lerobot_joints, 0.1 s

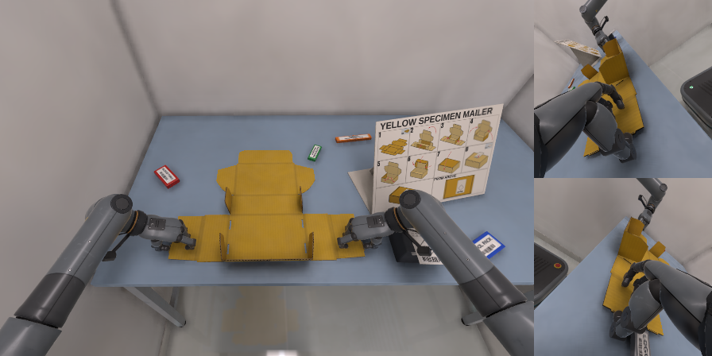R joints 5 40 -16 92 82 -74 -78, 457 -255 791, 1 11 -99, 9 99 11, 30, tips 17 13 109, 27 76 109, 6 44 75, -13 41 67. L joints 1 34 -9 95 76 -77 -77, 451 256 793, 2 -11 -99, -14 98 -11, 29, tips 17 -14 109, 27 -75 109, 6 -44 75, -13 -40 67. Torso joints 742. Base. Head 0 50. Camera 127 0 1493, 64 0 -77, 0 -100 0
{"right_j1.pos": 4.6, "right_j2.pos": 40.1, "right_j3.pos": -15.6, "right_j4.pos": 92.0, "right_j5.pos": 82.2, "right_j6.pos": -73.5, "right_j7.pos": -78.1, "right_grip.pos": 31, "right_thumb_x.pos": 17.5, "right_thumb_y.pos": 13.4, "right_thumb_z.pos": 109.3, "right_index_x.pos": 26.6, "right_index_y.pos": 75.5, "right_index_z.pos": 109.4, "right_middle_x.pos": 5.6, "right_middle_y.pos": 43.6, "right_middle_z.pos": 74.6, "right_ring_x.pos": -13.1, "right_ring_y.pos": 40.6, "right_ring_z.pos": 66.7, "left_j1.pos": 0.7, "left_j2.pos": 34.3, "left_j3.pos": -9.1, "left_j4.pos": 94.6, "left_j5.pos": 75.8, "left_j6.pos": -76.8, "left_j7.pos": -77.3, "left_grip.pos": 31, "left_thumb_x.pos": 17.1, "left_thumb_y.pos": -13.5, "left_thumb_z.pos": 109.3, "left_index_x.pos": 26.5, "left_index_y.pos": -75.1, "left_index_z.pos": 109.4, "left_middle_x.pos": 5.6, "left_middle_y.pos": -43.9, "left_middle_z.pos": 74.9, "left_ring_x.pos": -13.1, "left_ring_y.pos": -40.1, "left_ring_z.pos": 66.7, "t1.pos": 742.2, "forward.pos": 0.0, "left.pos": 0.0, "turn_left.pos": 0.0, "pan.pos": 0.1, "tilt.pos": 50.0}

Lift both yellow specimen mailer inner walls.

{"right_j1.pos": 4.4, "right_j2.pos": 40.1, "right_j3.pos": -15.5, "right_j4.pos": 93.6, "right_j5.pos": 82.4, "right_j6.pos": -73.8, "right_j7.pos": -76.8, "right_grip.pos": 15, "right_thumb_x.pos": 19.5, "right_thumb_y.pos": 24.4, "right_thumb_z.pos": 105.3, "right_index_x.pos": 26.9, "right_index_y.pos": 75.5, "right_index_z.pos": 109.5, "right_middle_x.pos": 5.6, "right_middle_y.pos": 43.6, "right_middle_z.pos": 74.5, "right_ring_x.pos": -13.2, "right_ring_y.pos": 40.6, "right_ring_z.pos": 67.1, "left_j1.pos": 0.5, "left_j2.pos": 34.2, "left_j3.pos": -9.2, "left_j4.pos": 96.0, "left_j5.pos": 76.1, "left_j6.pos": -77.1, "left_j7.pos": -76.2, "left_grip.pos": 14, "left_thumb_x.pos": 18.4, "left_thumb_y.pos": -24.4, "left_thumb_z.pos": 105.3, "left_index_x.pos": 26.5, "left_index_y.pos": -75.9, "left_index_z.pos": 110.1, "left_middle_x.pos": 5.6, "left_middle_y.pos": -43.9, "left_middle_z.pos": 75.2, "left_ring_x.pos": -13.1, "left_ring_y.pos": -39.8, "left_ring_z.pos": 66.1, "t1.pos": 742.3, "forward.pos": 0.0, "left.pos": 0.0, "turn_left.pos": 0.0, "pan.pos": 0.0, "tilt.pos": 50.0}
